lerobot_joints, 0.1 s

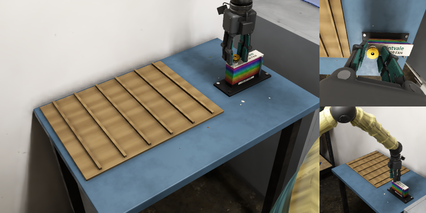R joints 143 47 -8 95 -46 -44 24, 654 -650 901, -1 1 -100, -45 -89 -1, 38. Torso joints 661. Base. Camera 133 187 1500, 55 -53 -64, -71 -70 -3
{"j1.pos": 142.8, "j2.pos": 47.5, "j3.pos": -8.1, "j4.pos": 95.0, "j5.pos": -45.5, "j6.pos": -43.9, "j7.pos": 24.0, "grip.pos": 34, "t1.pos": 660.8, "forward.pos": 0.0, "left.pos": 0.0, "turn_left.pos": 0.0}

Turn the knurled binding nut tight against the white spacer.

{"j1.pos": 143.8, "j2.pos": 52.2, "j3.pos": -4.1, "j4.pos": 95.4, "j5.pos": -53.5, "j6.pos": -47.3, "j7.pos": 1.1, "grip.pos": 34, "t1.pos": 660.7, "forward.pos": 0.0, "left.pos": 0.0, "turn_left.pos": 0.0}
